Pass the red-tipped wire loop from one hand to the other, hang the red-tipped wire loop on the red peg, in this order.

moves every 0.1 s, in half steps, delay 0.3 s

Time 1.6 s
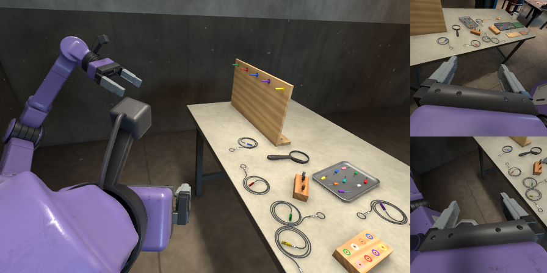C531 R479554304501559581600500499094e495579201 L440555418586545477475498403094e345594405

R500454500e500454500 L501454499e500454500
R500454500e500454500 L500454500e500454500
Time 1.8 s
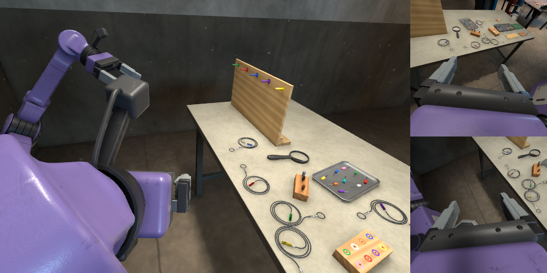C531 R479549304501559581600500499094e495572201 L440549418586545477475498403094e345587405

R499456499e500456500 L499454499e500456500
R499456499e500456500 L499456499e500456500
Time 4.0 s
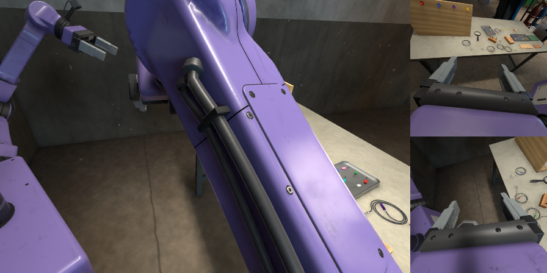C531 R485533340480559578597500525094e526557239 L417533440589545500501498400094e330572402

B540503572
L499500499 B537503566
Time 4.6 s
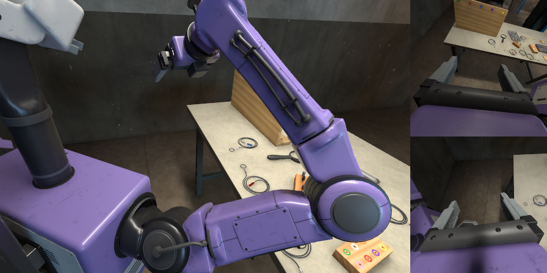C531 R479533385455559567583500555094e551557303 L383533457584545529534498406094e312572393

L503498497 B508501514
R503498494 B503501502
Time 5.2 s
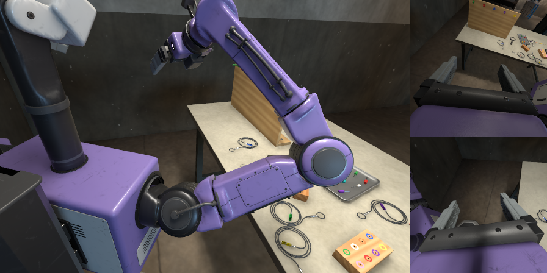C531 R476533398449559563578500563094e555557329 L372533461581545537542498409094e308572390

R503502503 B523499448
L504500501 B526499438
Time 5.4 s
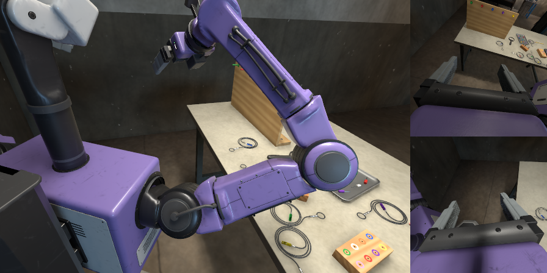C531 R479533398452559565580500560094e556557326 L379533466583545534539498408094e311572397

L506500500 B529499432
B532498426
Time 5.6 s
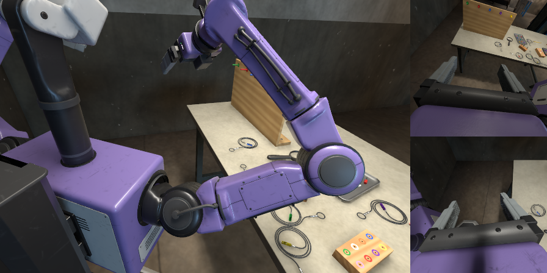C531 R486533400457559568584500554094e557557322 L390533474585545528532498405094e318572410

B534498419
R503500500 L504500501 B536497416
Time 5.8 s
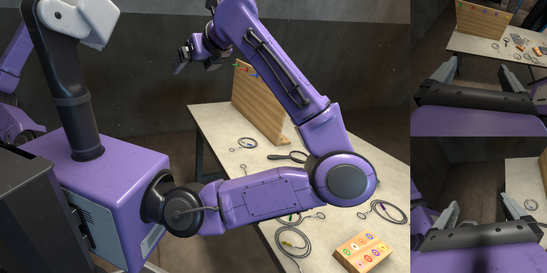C531 R492533399461559571588500548094e557557318 L402533480587545522525498403094e323572417

B537497415
B537497415
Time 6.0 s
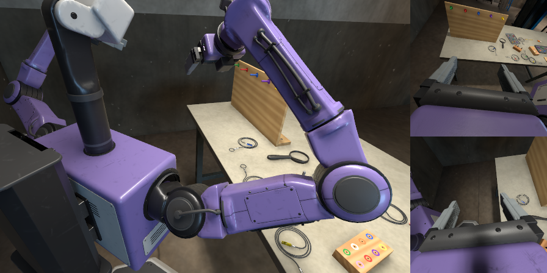C531 R504533398471559575593500536094e558557307 L426533490589545510512498401094e342572443

B536497417
B535497420
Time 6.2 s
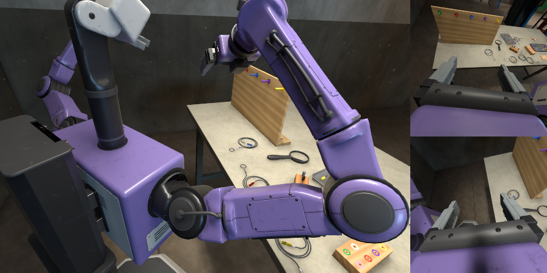C531 R512533396478559578596500527094e558557303 L444533495589545501503498400094e351572451

B533497425
B531497431
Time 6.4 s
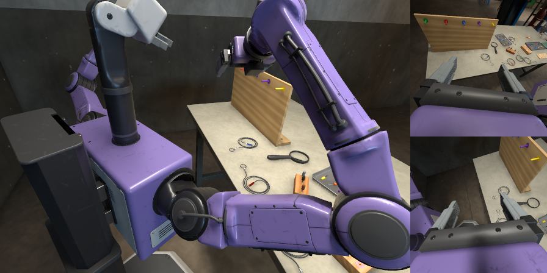C531 R523533392488559580599500515094e556557294 L467533499589545491490498400094e369572467

B528498439
B524498448
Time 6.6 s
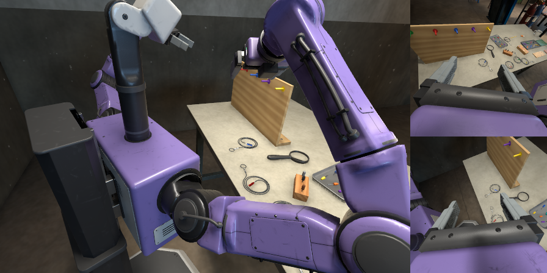C531 R535533386499559581600500501094e553557283 L494533500587545478476498403094e398572485

L494498500 B520498457
B515499467
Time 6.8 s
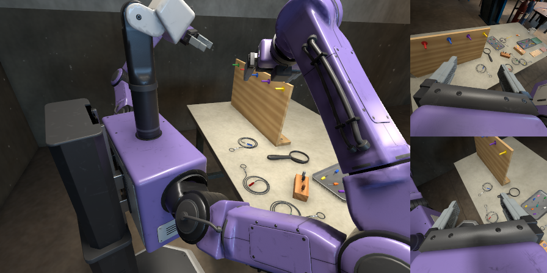C531 R540533382505559580600500493094e551557279 L509533499585545472469498405094e408572489

B510499479
B506499488
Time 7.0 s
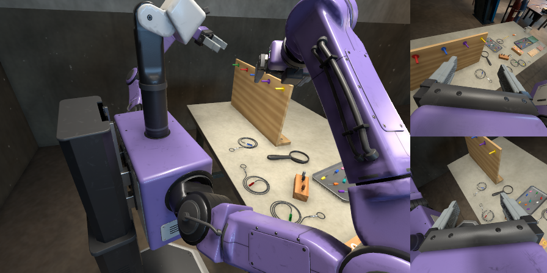C531 R547533377513559580599500484094e548557272 L526533496582545464461498408094e429572497

R496498502 L493498502
L496500502
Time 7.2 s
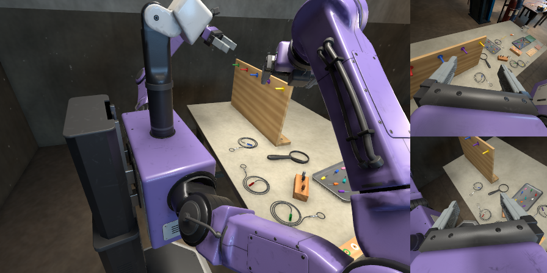C531 R549533376515559579598500482094e547557271 L531533495581545462458498409094e433572498

R499500501 L497500500
hold
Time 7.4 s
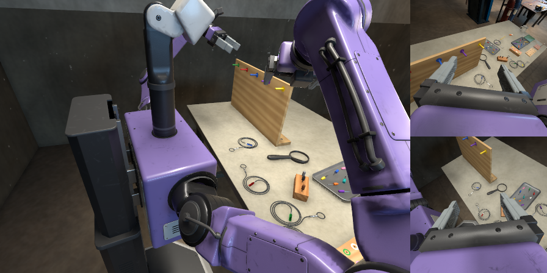C531 R550533375516559579598500480094e546557270 L534533495580545461457498410094e437572500

hold
hold
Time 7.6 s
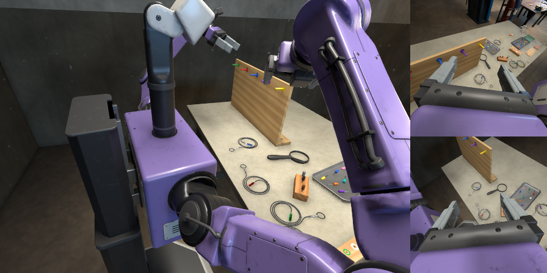C531 R550533375516559579598500480094e546557270 L533533495580545461457498410094e437572500

hold
hold
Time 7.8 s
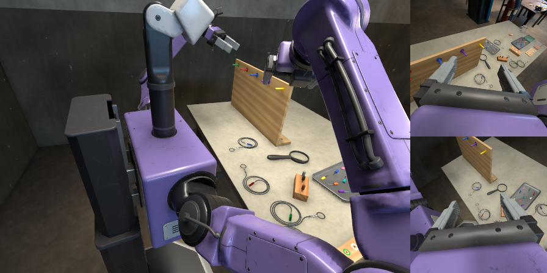C531 R550533375516559579598500480094e546557270 L533533495580545461457498410094e437572500

R499510504497500500500 B500500500
R497522511494498500500
R496544524492496500500
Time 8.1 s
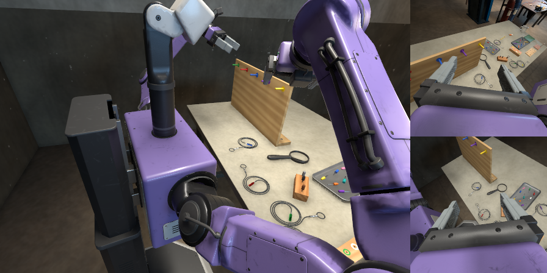C531 R550533375516559579598500480094e546557270 L533533495580545461457498410094e437572500

R495564534486496500500
R493588545480494500500
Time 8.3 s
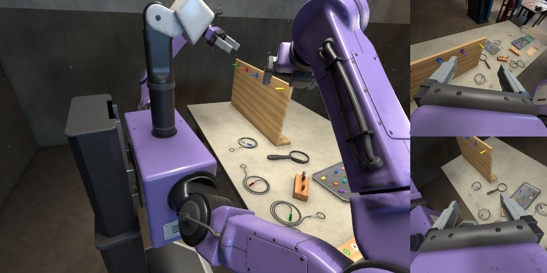C531 R550534376516560578598500480094e546557270 L533533495580545461457498410094e437572500

R490602554477494500500
R489612558476492502500
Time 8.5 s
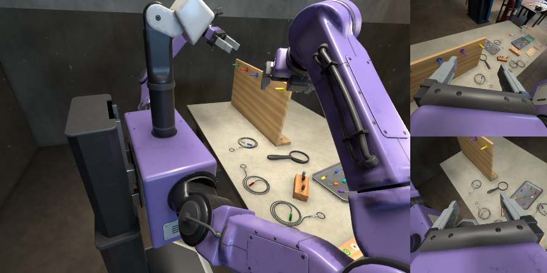C531 R549540379514564576598499482094e547556271 L533533495580545461457498410094e437572500

R489616558475492501500
R488618555475492501500
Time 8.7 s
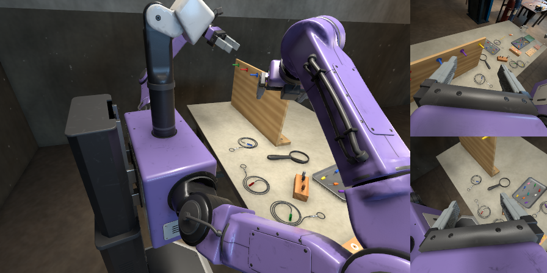C531 R548550384513569571599498484094e549555274 L533533495580545461457498410094e437572500

R490618554476492502460e537492560
R490618551475490503460
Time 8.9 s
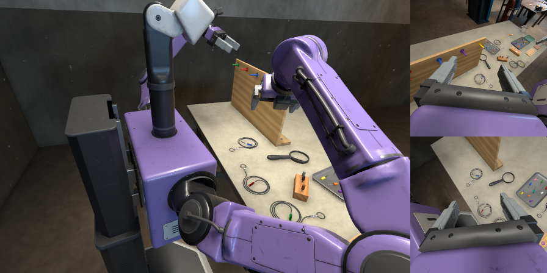C531 R548558388511573567599498486094e550555276 L533533495580545461457498410094e437572500

R491618550475490503460
R491620547476490502475
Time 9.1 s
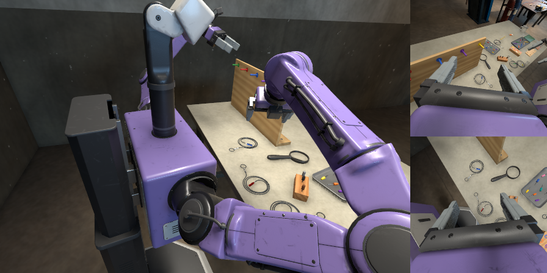C531 R546569394509579561599497489094e553553280 L533533495580545461457498410094e437572500

R490620545476490502500
R491620541476490502500
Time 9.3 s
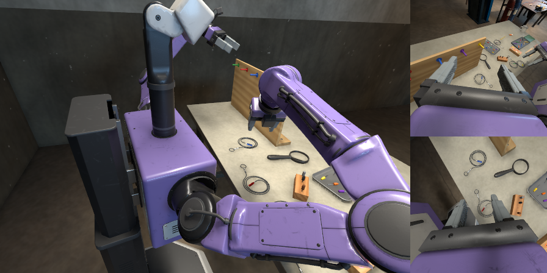C531 R546580399506584554600497493045e557552287 L533533495580545461457498410094e437572500

R494618536477492503500
R498608526480494503500e527524567
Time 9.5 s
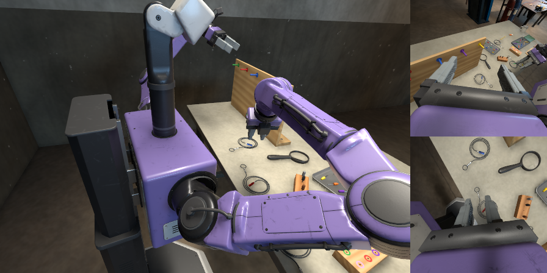C531 R545592403504588547600497496030e560552294 L533533495580545461457498410094e437572500

R496590516486494503500
R499564507492496500500
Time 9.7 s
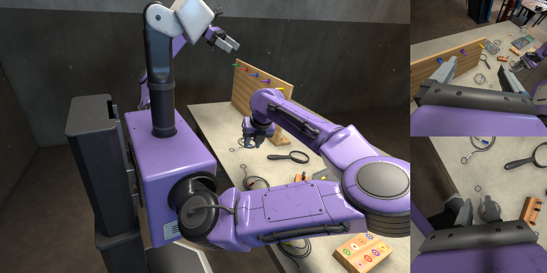C531 R544603407502592540600498500030e563552302 L533533495580545461457498410094e437572500

R500540503497498500500
R500520500
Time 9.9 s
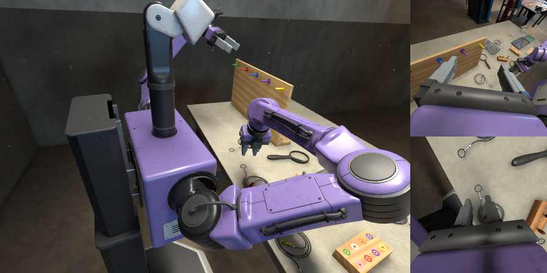C531 R543613409500594534600499502030e565554309 L533533495580545461457498410094e437572500

R500506500500500500500
R500500500
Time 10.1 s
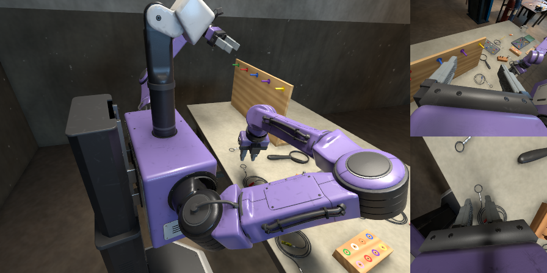C531 R543620410499595531600500503030e567556313 L533533495580545461457498410094e437572500

hold
hold
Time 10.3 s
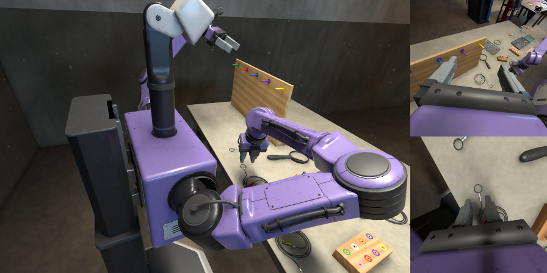C531 R543621410499595531600500503030e568557313 L533533495580545461457498410094e437572500

R501512501500498500500
R502528504500496500500
R503546506499492501500
R503554506499492501500
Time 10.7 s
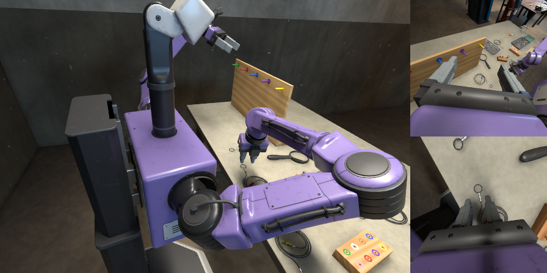C531 R543621410499595531600500503030e568557313 L533533495580545461457498410094e437572500

R502550504
R500538503
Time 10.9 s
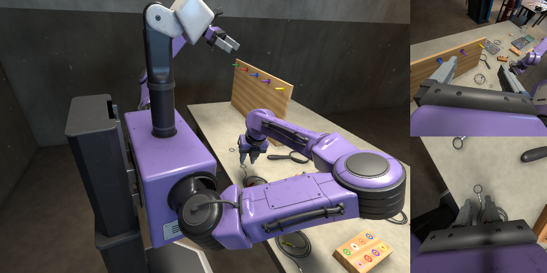C531 R543624410499595531600500505030e569559314 L533533495580545461457498410094e437572500

R499524501
R499514501501498499500
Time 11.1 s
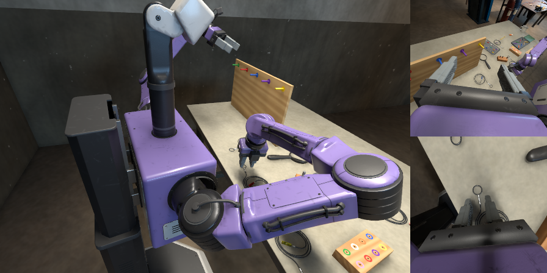C531 R544628411497595530600500507030e569560315 L533533495580545461457498410094e437572500

hold
hold
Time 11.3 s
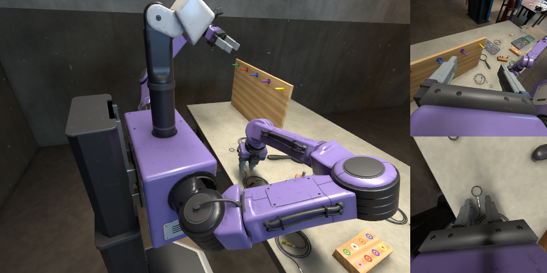C531 R544633411497595530600501508030e570562317 L533533495580545461457498410094e437572500

hold
R500500500500500500470
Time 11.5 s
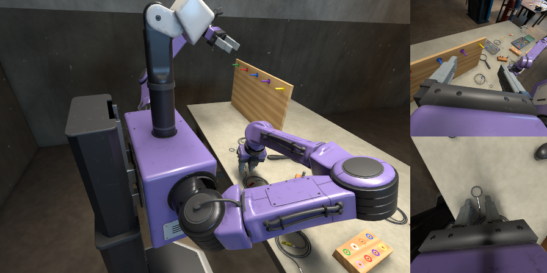C531 R544634411497595531600500508030e570562317 L533533495580545461457498410094e437572500

hold
hold
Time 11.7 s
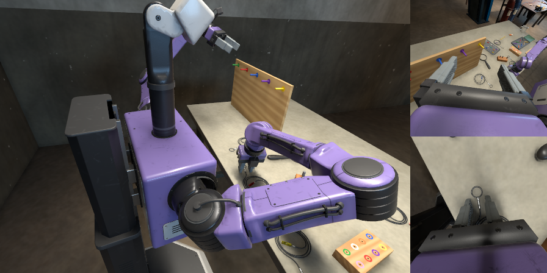C531 R544634411497595531600500509030e570563317 L533533495580545461457498410094e437572500

hold
hold
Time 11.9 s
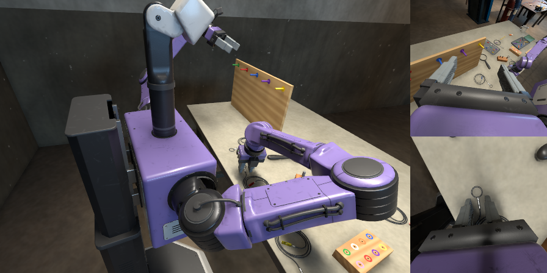C531 R544634411497595531600500509015e570563317 L533533495580545461457498410094e437572500

hold
R500496500 L503504491499504499500
R500488500e501502496 L508508480499510499500
R503468500 L516518460497518497500
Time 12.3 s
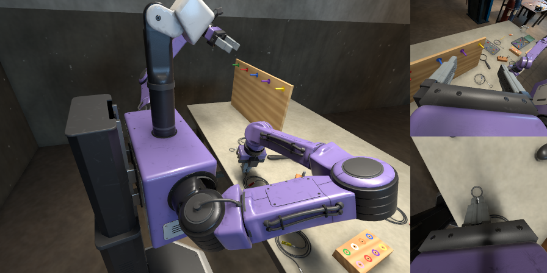C531 R544634411497595531600500509005e570563317 L533533495580545461457498410094e437572500

R503446500501500501500 L523526442496526493460
R506416503506502500500 L529534423494534492460
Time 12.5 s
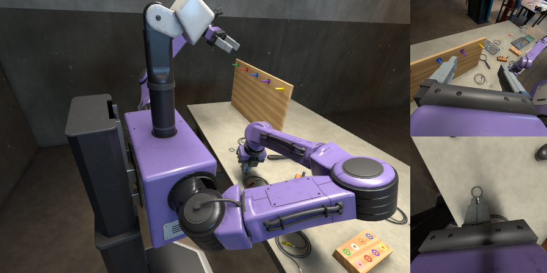C531 R544633411497595531600500509005e570562316 L533534494580544459456498410094e437572500

R507390507513502501500 L532540412493540490467
R512374511521502501500e485478458 L535542406493542490500
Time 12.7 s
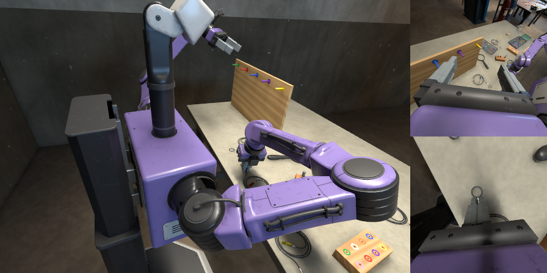C531 R544630412497595531600500509005e570561315 L535535490577543454450498413093e437573500

R516370512530502504500e489490451 L535542406491544489500
R520370517534502502500e490496452 L535542406491544489500
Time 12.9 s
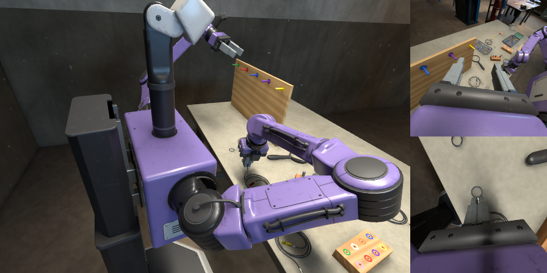C531 R544624412497595532600500508005e569560314 L537538485574541447443498418054e437574500

R523370519535504503500e491496461 L533542404491544489500
R529370522535504503500 L532544409491544489500
